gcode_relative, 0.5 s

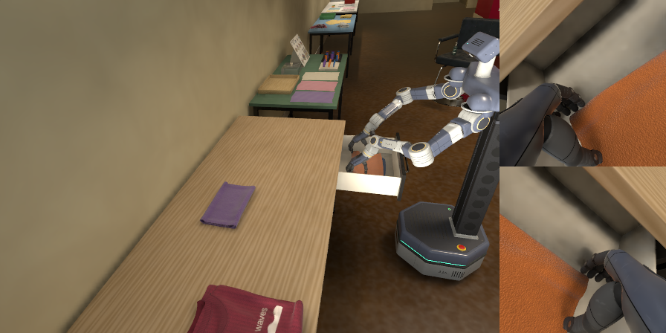R 562 -120 699, -13 0 -99, 99 0 -13, 73, tips 15 3 124, 21 91 125, 4 91 125, -12 91 122, -27 93 108. L 563 134 699, -13 0 -99, -99 0 13, 74, tips 15 -2 125, 21 -91 125, 4 -91 125, -13 -91 122, -27 -89 109. Base. Camera 618 1806 1801, 30 -79 -54, -95 -30 -9

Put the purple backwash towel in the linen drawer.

T1 G91 G1 X6.2 Y0.0 Z0.5 A0.1 B-2.2 C0.0 S73.2
T2 G91 G1 X5.7 Y0.1 Z0.3 A-0.1 B-2.1 C-0.1 S73.8
